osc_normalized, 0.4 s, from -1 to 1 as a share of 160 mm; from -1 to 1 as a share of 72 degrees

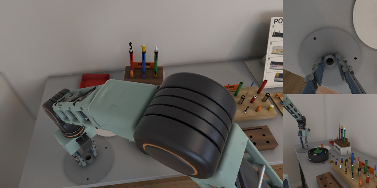R 530 140 28, 1 0 -100, 1 -100 0, 33. Base. Camera 183 225 695, 45 -47 -76, -73 -68 -2

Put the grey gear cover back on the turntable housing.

[-0.072, -0.143, 0.307, 0.000, 0.000, 0.000, 0.66, 0.000, 0.000, 0.000]
